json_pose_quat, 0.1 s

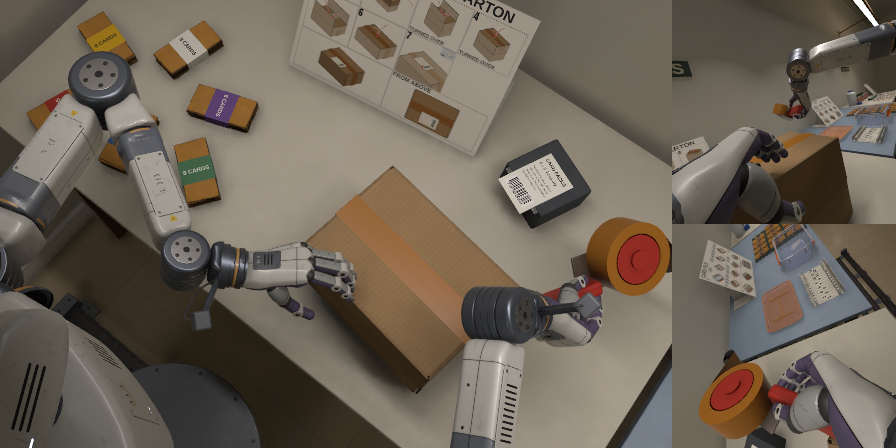R 717 -338 288, 85 22 -47, -9 -83 -55, 17, tips 14 37 124, 21 70 125, 4 68 124, -12 64 120, -28 67 109. L 430 -102 230, 28 -63 -72, -78 29 -56, 61, tips 15 -8 125, 21 -83 125, 4 -85 125, -12 -94 122, -26 -82 111. Base. Camera 273 -303 1317, 22 25 -94, 76 -65 0
{"right": {"position": [0.717, -0.338, 0.288], "rotation": [0.231, -0.839, 0.177, -0.460], "gripper": 0.017, "thumb": [0.014, 0.037, 0.124], "index": [0.021, 0.070, 0.125], "middle": [0.004, 0.068, 0.124], "ring": [-0.012, 0.064, 0.120], "little": [-0.028, 0.067, 0.109]}, "left": {"position": [0.430, -0.102, 0.230], "rotation": [0.042, 0.466, -0.802, 0.371], "gripper": 0.061, "thumb": [0.015, -0.008, 0.125], "index": [0.021, -0.083, 0.125], "middle": [0.004, -0.085, 0.125], "ring": [-0.012, -0.094, 0.122], "little": [-0.026, -0.082, 0.111]}, "base": [0.000, 0.000, 0.000]}

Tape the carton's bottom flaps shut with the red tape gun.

{"right": {"position": [0.723, -0.349, 0.273], "rotation": [0.221, -0.847, 0.136, -0.465], "gripper": 0.002, "thumb": [0.014, 0.064, 0.112], "index": [0.022, 0.054, 0.121], "middle": [0.004, 0.064, 0.123], "ring": [-0.012, 0.060, 0.119], "little": [-0.027, 0.066, 0.109]}, "left": {"position": [0.433, -0.075, 0.240], "rotation": [0.137, 0.568, -0.731, 0.354], "gripper": 0.057, "thumb": [0.015, -0.011, 0.125], "index": [0.021, -0.082, 0.126], "middle": [0.004, -0.082, 0.125], "ring": [-0.012, -0.095, 0.122], "little": [-0.027, -0.086, 0.109]}}
